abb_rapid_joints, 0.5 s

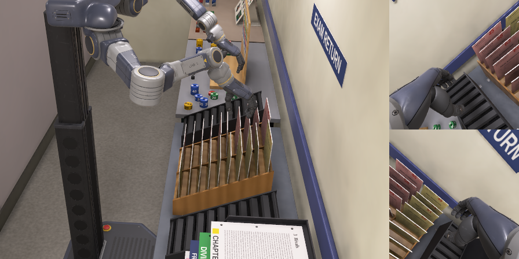R joints 52 85 -95 104 55 -62 54, 530 -181 1194, 0 0 -100, 99 11 0, 42, tips 15 18 124, 21 75 125, 4 75 126, -12 76 122, -28 78 109. L joints 65 100 -125 97 65 -22 47, 511 331 1120, 0 0 -100, -99 11 0, 60, tips 15 -9 125, 21 -84 125, 4 -85 126, -12 -85 122, -28 -87 109. Torso joints 823. Base. Camera 422 -1627 2014, -3 85 -53, 100 5 3
T_ROB_R: MoveAbsJ [52.1,85.1,-95.3,104.0,54.5,-61.5,54.3], vmax, fine, tool0;
T_ROB_R: g_MoveTo 41.8;
T_ROB_R: Set_thumb [15.2,18.3,124.0];
T_ROB_R: Set_index [21.2,75.0,125.4];
T_ROB_R: Set_middle [4.4,75.3,125.5];
T_ROB_R: Set_ring [-12.4,76.3,122.0];
T_ROB_R: Set_little [-27.8,77.8,109.2];
T_ROB_L: MoveAbsJ [65.2,99.7,-125.3,96.6,64.6,-21.7,46.7], vmax, fine, tool0;
T_ROB_L: g_MoveTo 59.8;
T_ROB_L: Set_thumb [15.2,-9.4,124.8];
T_ROB_L: Set_index [21.3,-84.0,125.2];
T_ROB_L: Set_middle [4.1,-84.5,125.6];
T_ROB_L: Set_ring [-12.4,-84.8,121.8];
T_ROB_L: Set_little [-28.0,-87.1,108.9];
Set_torso [823.4];
Set_base [0.0,0.0,0.0];

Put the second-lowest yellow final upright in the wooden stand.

T_ROB_R: MoveAbsJ [54.5,86.0,-94.9,106.2,55.4,-61.9,54.2], vmax, fine, tool0;
T_ROB_R: Set_thumb [15.3,18.3,124.0];
T_ROB_R: Set_index [21.1,75.0,125.4];
T_ROB_R: Set_middle [4.4,75.4,125.5];
T_ROB_R: Set_ring [-12.4,76.4,122.0];
T_ROB_R: Set_little [-27.6,77.6,108.8];
T_ROB_L: MoveAbsJ [65.2,99.8,-125.3,96.7,64.7,-21.8,46.7], vmax, fine, tool0;
T_ROB_L: g_MoveTo 59.6;
T_ROB_L: Set_thumb [15.2,-9.5,124.8];
T_ROB_L: Set_index [21.2,-84.2,125.2];
T_ROB_L: Set_middle [4.2,-84.7,125.6];
T_ROB_L: Set_ring [-12.4,-85.3,121.8];
T_ROB_L: Set_little [-28.3,-86.4,109.3];
Set_base [0.1,0.1,0.0];
